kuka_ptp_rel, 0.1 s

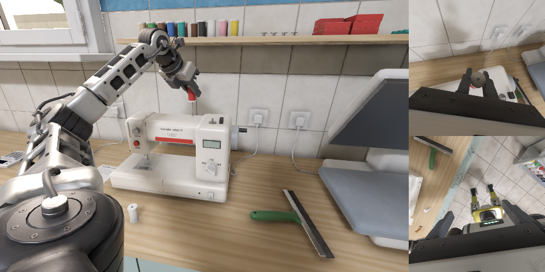R joints 156 4 -102 73 -25 104 -110, 277 33 464, 0 0 -100, 0 -100 0, 110. L joints 80 93 -44 85 -100 81 9, 418 624 349, 67 24 -70, 34 -94 0, 24. Torso joints 421. Camera 91 75 469, 51 76 -40, 83 -56 0

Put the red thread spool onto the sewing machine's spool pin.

R: PTP_REL {A1 0.11, A2 0.19, A3 0.04, A4 0.26, A5 0.04, A6 -0.06, A7 0.07}
L: PTP_REL {A1 0.11, A2 -0.21, A3 0.22, A4 -0.21, A5 -0.19, A6 0.24, A7 -0.13}
L: GRIP(0.0)
